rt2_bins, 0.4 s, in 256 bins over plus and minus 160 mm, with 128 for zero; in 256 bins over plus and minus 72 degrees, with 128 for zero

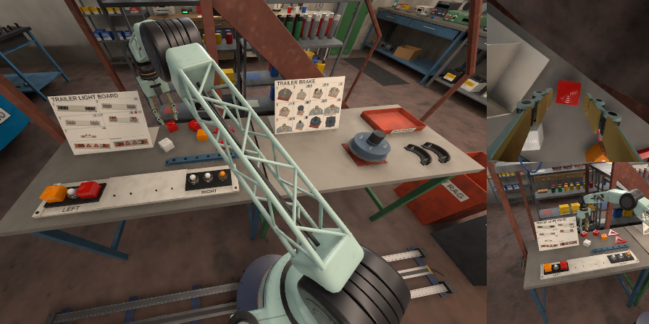R 941 524 87, -2 -1 -100, 48 -88 0, 69. Base. Camera 56 199 675, 63 -10 -77, -15 -99 0

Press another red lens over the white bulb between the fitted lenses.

0 129 128 124 128 128 128 154 128 128 128
